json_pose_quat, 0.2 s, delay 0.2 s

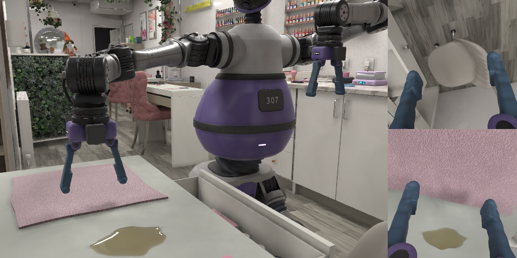R 467 -692 839, -1 0 -100, -1 100 0, 95. L 443 -39 989, 0 0 -100, 0 100 0, 100. Camera 1133 -809 1072, -87 45 -19, 46 89 0
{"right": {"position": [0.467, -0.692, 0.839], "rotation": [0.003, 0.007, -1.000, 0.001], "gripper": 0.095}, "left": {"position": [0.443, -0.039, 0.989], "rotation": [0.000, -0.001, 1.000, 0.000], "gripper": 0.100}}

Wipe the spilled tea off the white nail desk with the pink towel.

{"right": {"position": [0.467, -0.691, 0.808], "rotation": [-0.001, 0.007, -1.000, 0.003], "gripper": 0.074}}
